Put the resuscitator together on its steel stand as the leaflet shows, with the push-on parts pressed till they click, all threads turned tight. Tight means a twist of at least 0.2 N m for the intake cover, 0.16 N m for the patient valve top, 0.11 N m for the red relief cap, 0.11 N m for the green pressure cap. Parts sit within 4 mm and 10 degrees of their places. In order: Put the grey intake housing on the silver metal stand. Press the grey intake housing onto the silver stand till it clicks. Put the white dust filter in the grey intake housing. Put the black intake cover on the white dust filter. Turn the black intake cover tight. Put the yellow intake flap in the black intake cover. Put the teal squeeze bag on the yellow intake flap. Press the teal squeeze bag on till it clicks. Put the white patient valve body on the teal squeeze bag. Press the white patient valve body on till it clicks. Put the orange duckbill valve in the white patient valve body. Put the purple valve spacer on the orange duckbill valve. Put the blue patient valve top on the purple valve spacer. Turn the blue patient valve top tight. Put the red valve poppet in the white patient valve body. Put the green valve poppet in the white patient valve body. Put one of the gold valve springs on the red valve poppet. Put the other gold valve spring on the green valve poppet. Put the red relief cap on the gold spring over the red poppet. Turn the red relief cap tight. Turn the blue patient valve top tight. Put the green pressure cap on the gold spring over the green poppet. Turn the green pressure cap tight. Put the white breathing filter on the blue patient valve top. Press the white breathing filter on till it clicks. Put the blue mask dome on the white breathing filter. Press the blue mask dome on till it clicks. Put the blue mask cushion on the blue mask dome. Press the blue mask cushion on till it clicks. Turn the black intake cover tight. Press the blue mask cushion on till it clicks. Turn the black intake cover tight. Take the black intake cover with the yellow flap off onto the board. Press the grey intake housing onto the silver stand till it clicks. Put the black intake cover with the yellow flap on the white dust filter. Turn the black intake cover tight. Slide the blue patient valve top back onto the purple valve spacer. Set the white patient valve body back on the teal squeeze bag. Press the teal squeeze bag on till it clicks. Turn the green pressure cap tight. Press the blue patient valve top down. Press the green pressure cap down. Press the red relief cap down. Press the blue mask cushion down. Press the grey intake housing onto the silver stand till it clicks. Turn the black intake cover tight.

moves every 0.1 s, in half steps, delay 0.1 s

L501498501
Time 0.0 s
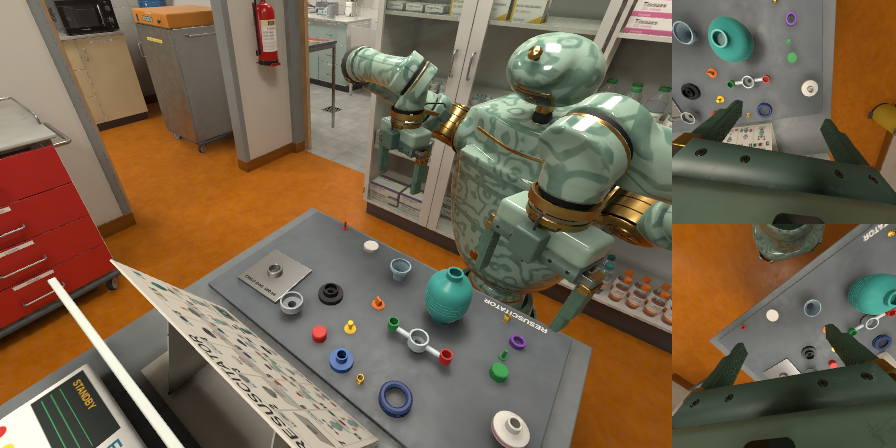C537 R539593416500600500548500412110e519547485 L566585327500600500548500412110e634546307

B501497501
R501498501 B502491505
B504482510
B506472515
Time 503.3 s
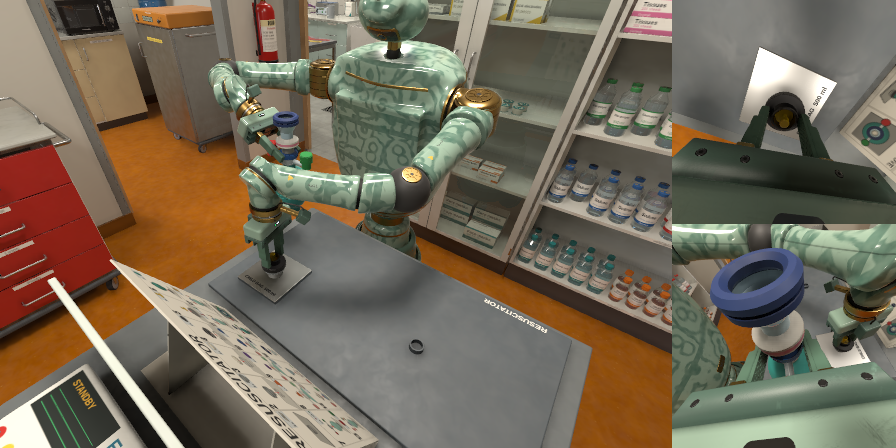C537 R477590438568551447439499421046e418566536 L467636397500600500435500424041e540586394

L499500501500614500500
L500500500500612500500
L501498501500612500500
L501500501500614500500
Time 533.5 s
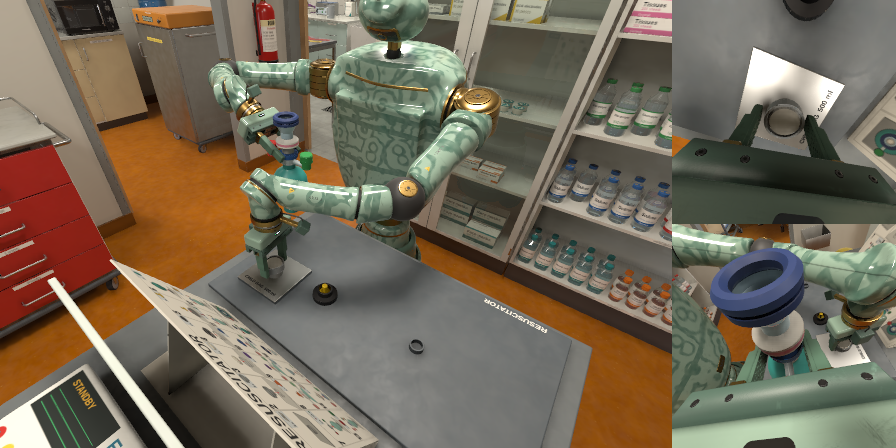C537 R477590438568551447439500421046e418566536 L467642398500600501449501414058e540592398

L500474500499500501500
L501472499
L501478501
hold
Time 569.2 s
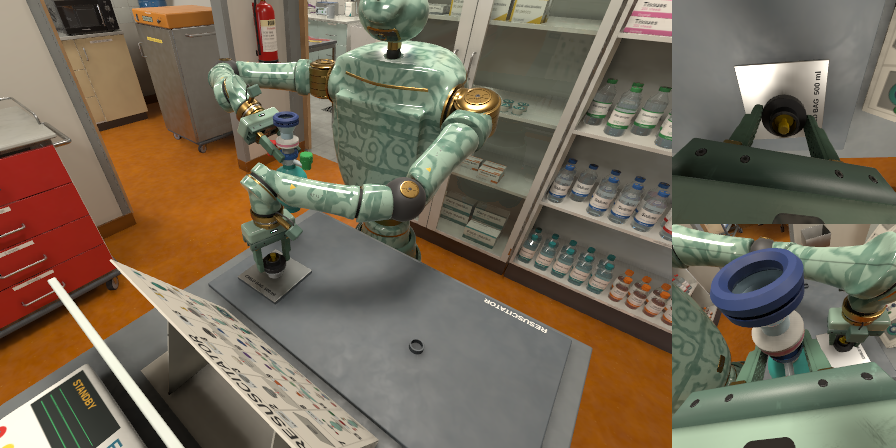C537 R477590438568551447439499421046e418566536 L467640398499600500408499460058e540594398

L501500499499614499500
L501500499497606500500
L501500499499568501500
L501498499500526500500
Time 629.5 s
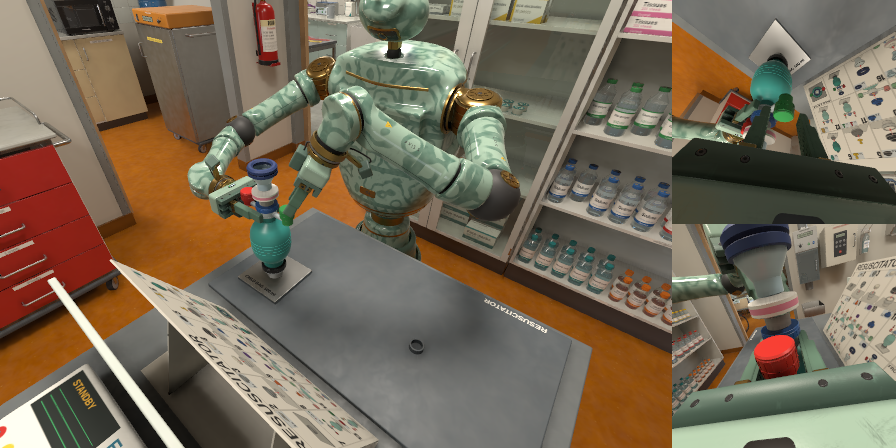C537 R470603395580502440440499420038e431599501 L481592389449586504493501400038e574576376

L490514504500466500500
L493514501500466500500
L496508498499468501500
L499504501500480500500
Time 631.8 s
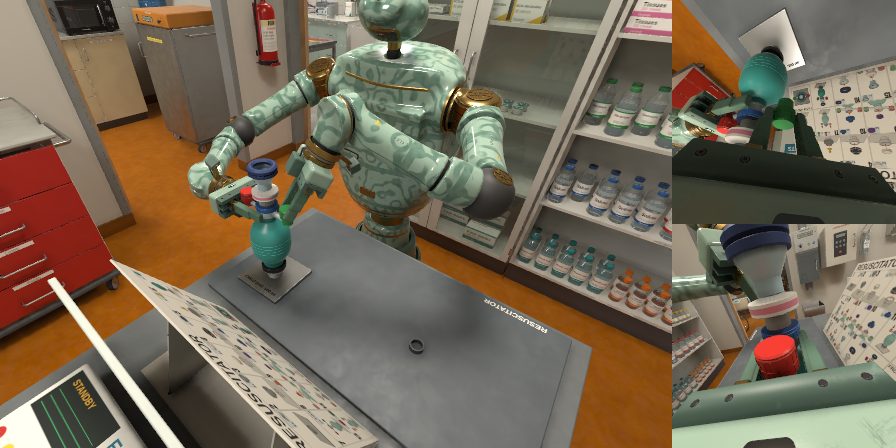C537 R470603395580501440440499420038e430599501 L479596389451586489523501403030e571576377

L501498501500532500500
L501500501500540500500
L501500501500542500500
L503498503500542500500
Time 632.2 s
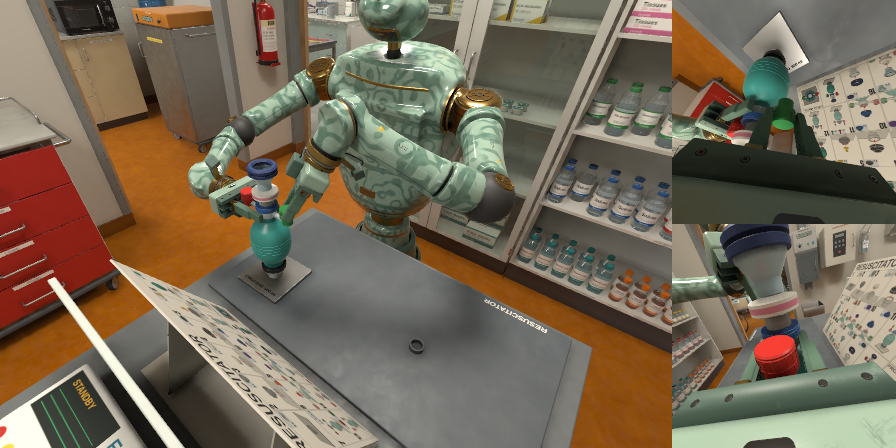C537 R470603395579502439439500421038e430599501 L479596389449586502498501400030e572579377

L503498503500540500500
L500498503500540500500
L500498503500540500500
L500500503500542500500
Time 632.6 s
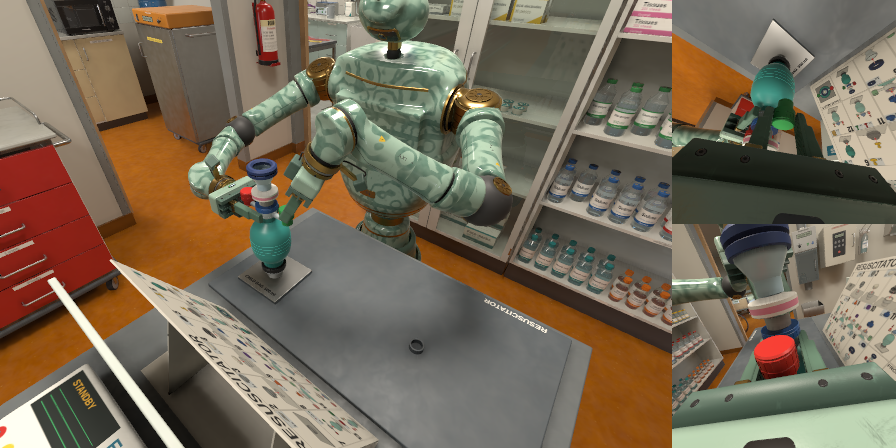C537 R469603395579501439439500421038e430600501 L479596389452586516469500405030e571580377

L501500504500542500500
L500500503501540501500
L500500503501540501500
L500500503500540500500
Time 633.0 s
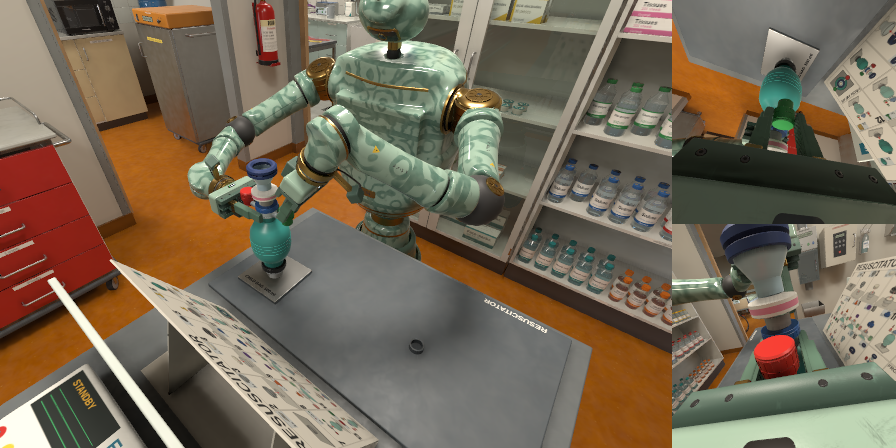C537 R469603395579501439439500420038e430599501 L479596389458586529443500418029e567580378

L500500503500540500500
L500500503501538499500e469496510
L500500503501538499500
L500500503500540500500
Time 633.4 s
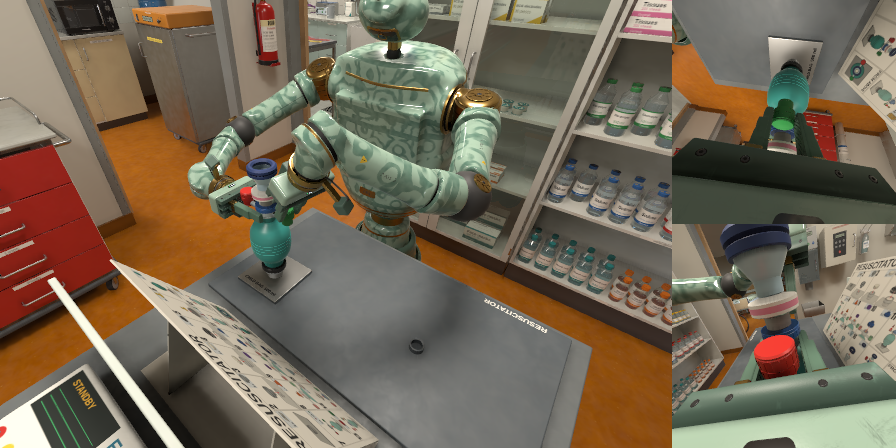C537 R469603395580501439439500420038e430599501 L479596389469586540422500438029e561579380

L501500501500540500500
L501500501500540500500
L500500503500540500500
L501500504500540500500
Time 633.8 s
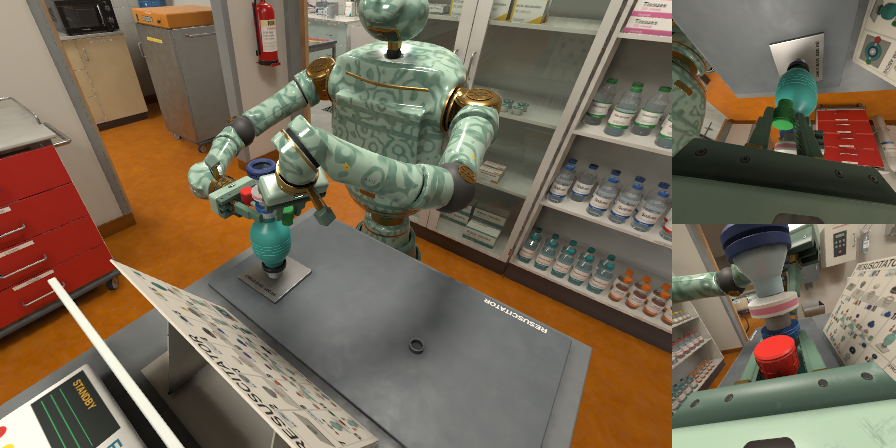C537 R470603395580501440440500420038e430599501 L479596389481586547407500463029e554575383

L500500503500538500500
L501500501500538500500
L501500501500538500500
L501500501500524500500
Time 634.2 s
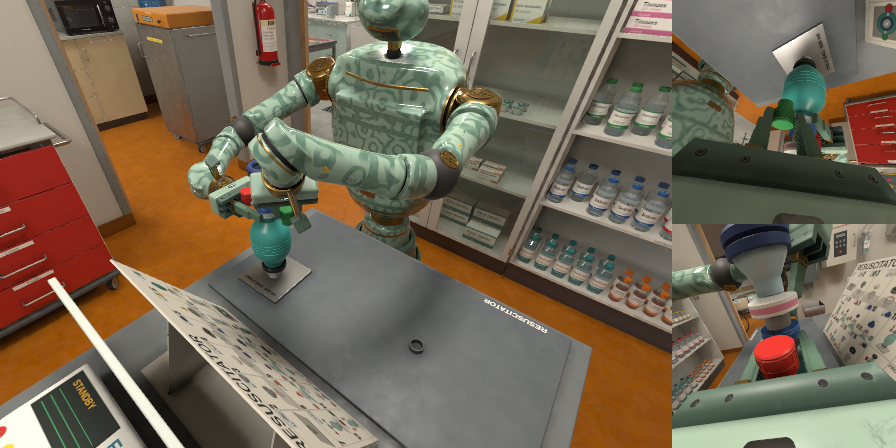C537 R470603395580501440440500420038e430599501 L479596389495586551400500490029e547570387

hold
L501500501
hold
hold
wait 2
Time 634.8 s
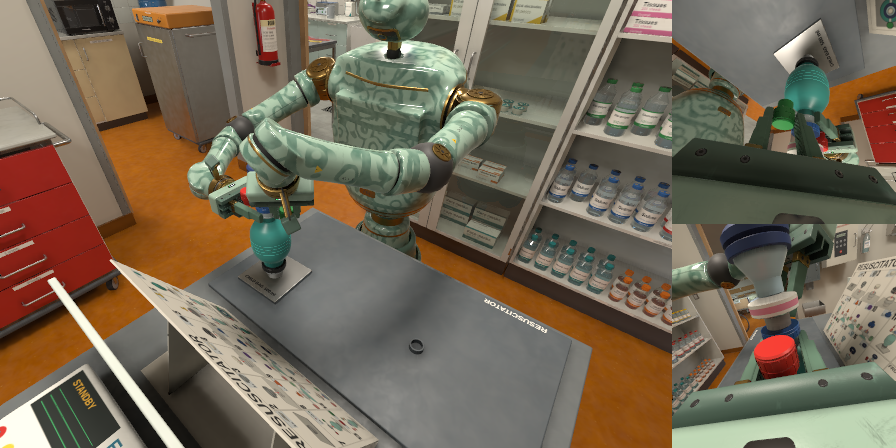C537 R470604395580501440440499420038e430599501 L479596389497586551400500494029e546569387

L501500501499500499508
hold
L501498501500500500500
hold
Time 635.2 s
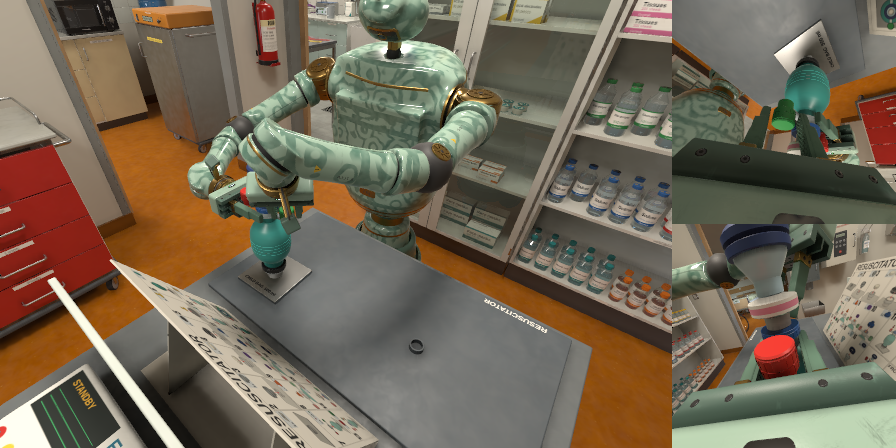C537 R470603395580501440440499420038e430599501 L479596389497586551400500494037e545569387

hold
hold
L500498500500492500500
L501498501500476500500
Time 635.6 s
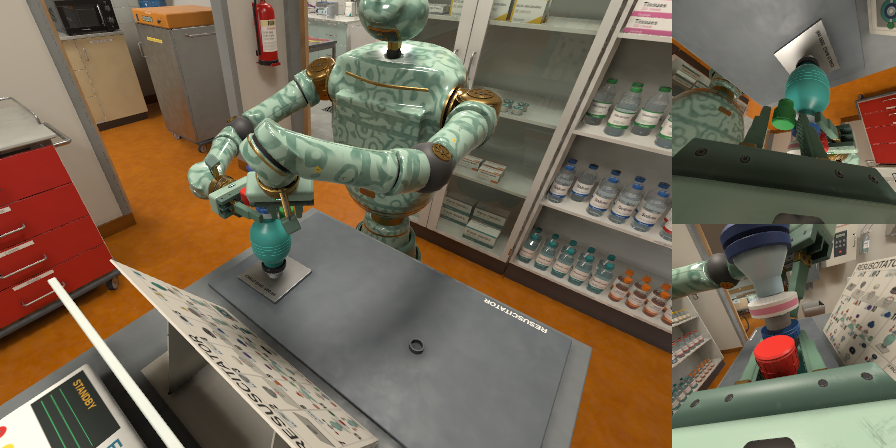C537 R470603395580501440440499420038e430599501 L479596389496586551400500492037e546569387

L501498501500464500500
L501498501500460500500
L500498503500460500500
L500500503500460500500
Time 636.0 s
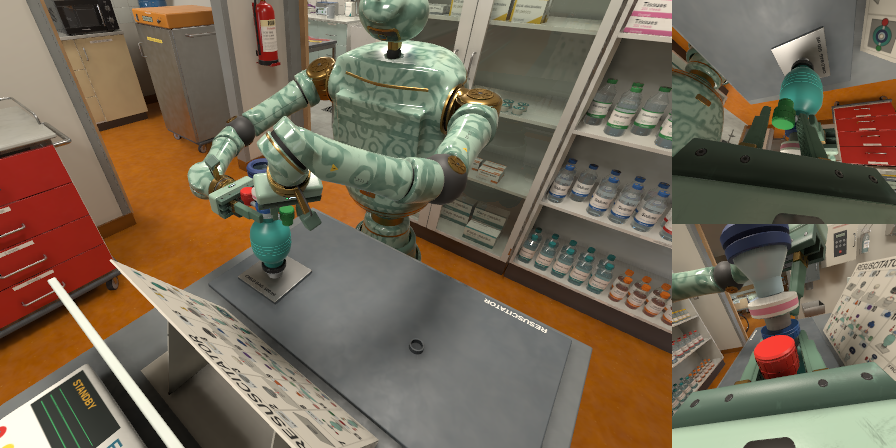C537 R470603395580502440440499420038e430599501 L479596389483586548406500466037e554574383

L500498500500460500500
L501498501500460500500
L501498501500460500500
L501500501500460500500
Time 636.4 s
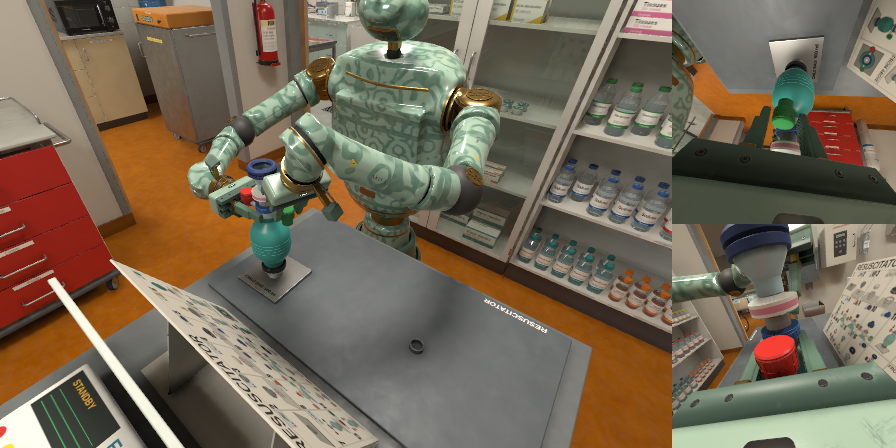C537 R470603395580501440440499420038e430599501 L479596389470586541420500440037e561577380

L500498500500460500500
L500498500500460500500
L501500501500460500500
L501500501500462500500
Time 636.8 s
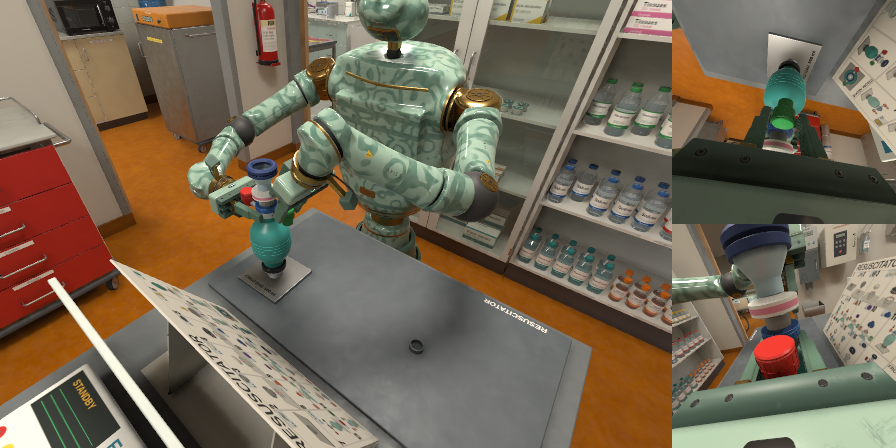C537 R470603395580501440440499420038e430599501 L479596389460586530441500419037e567579378

L501498501500462500500
L501498501500460500500
L500498500499460501500
L500498500499460501500
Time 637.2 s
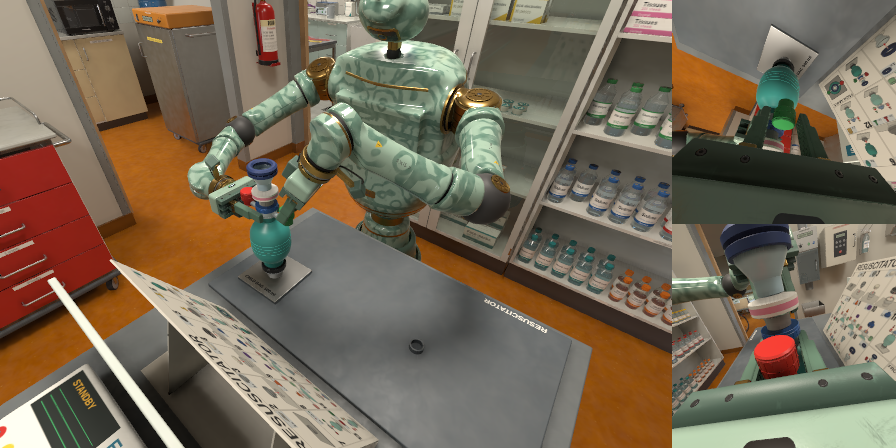C537 R470603395580501440440499420038e430599501 L479596389453586517466500406037e571579377

L501498501500460500500
L501498501500460500500
L501498501500460500500
L500498500500460500500
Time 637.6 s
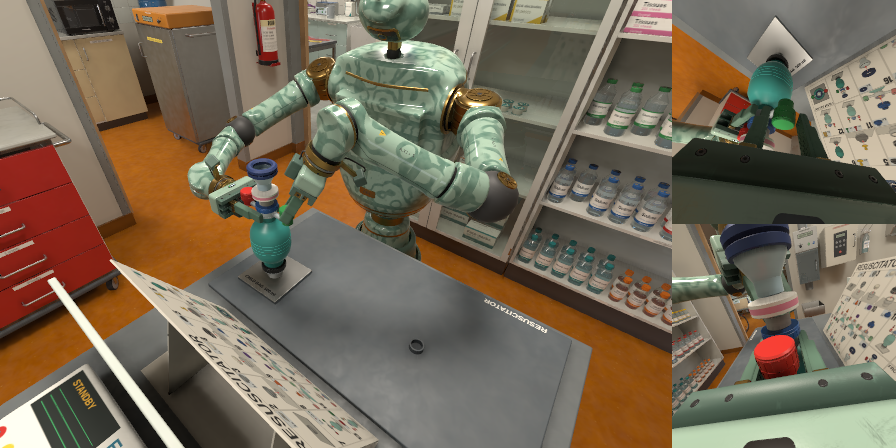C537 R470603395580501440440499420038e430599501 L479596389450586503495500400037e573576376

L500498500500462500500
L501500501500462500500
L501498501500470500500
L501498501500484500500
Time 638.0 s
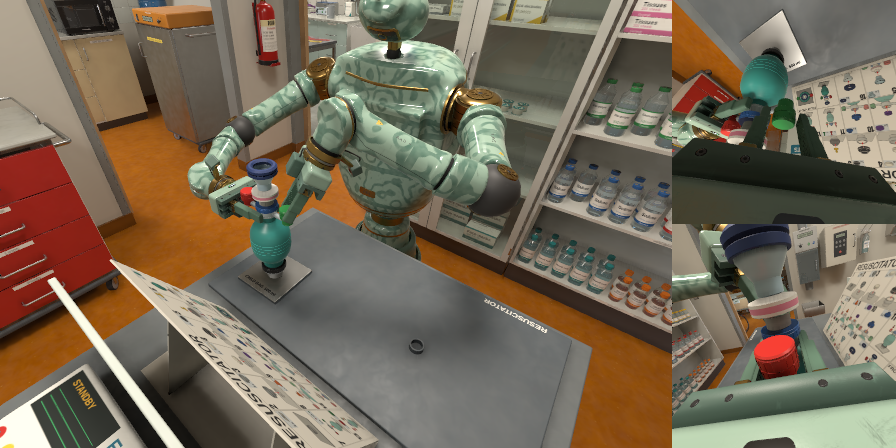C537 R470603395580501440440499420038e430599501 L479596389451586490521500402037e572573376

hold
hold
hold
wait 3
L501498501500500500497
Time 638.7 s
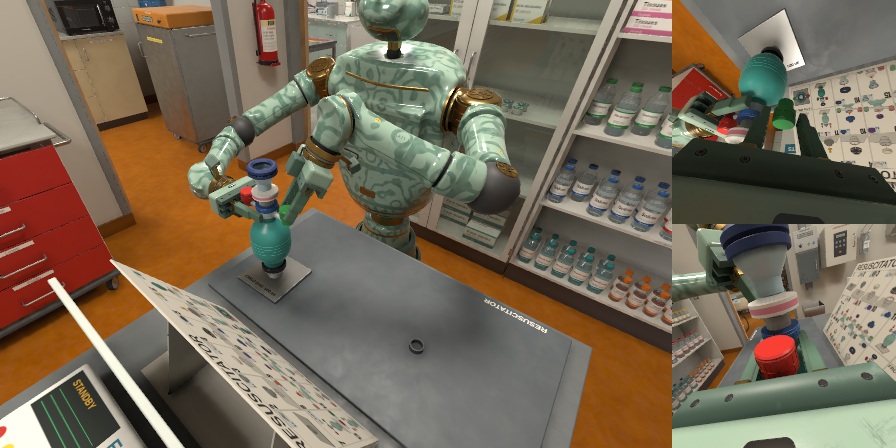C537 R470603395580501440440499420038e430599501 L479596389451586489523500403037e572573376

hold
L500498500499500501497
hold
L501500501500500500497
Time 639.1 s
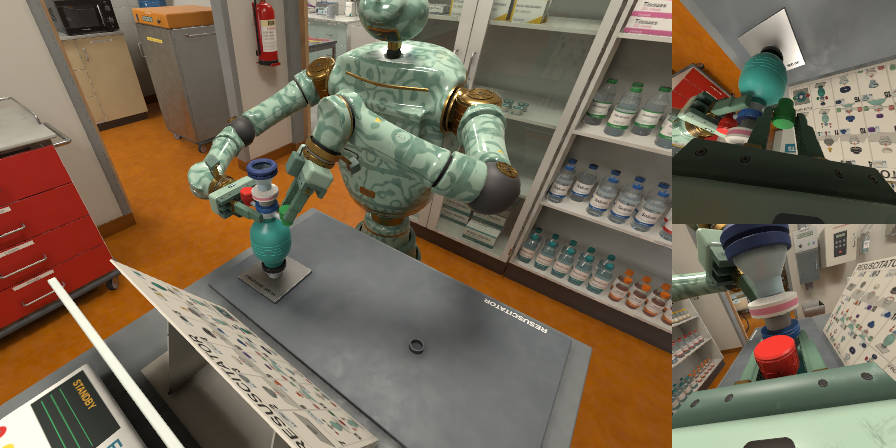C537 R470603395580501440440499420038e430599501 L479596389451586488523500403031e572573376

hold
L501500501500500500497
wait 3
L501500501500516500500
L501500501500532500500
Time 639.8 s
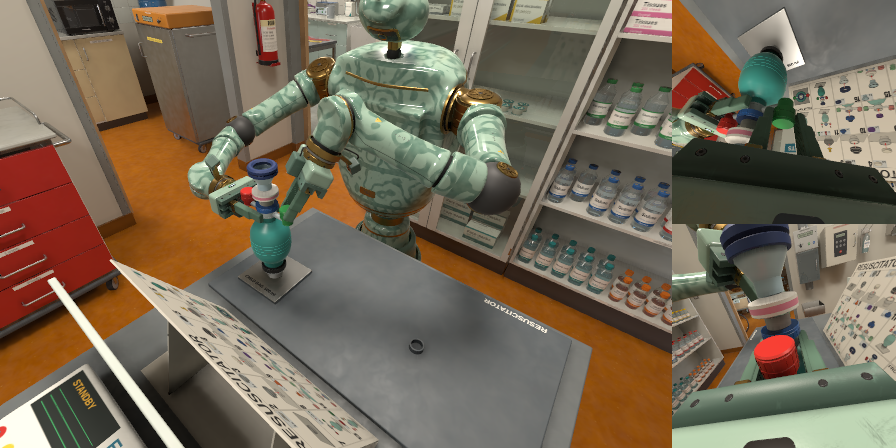C537 R470603395580502440440499420038e430599501 L479596389450586489522500402030e573573376

L501500501501540499500
L501500501501540499500e500522503
L500500503500540500500
L501500501500540500500
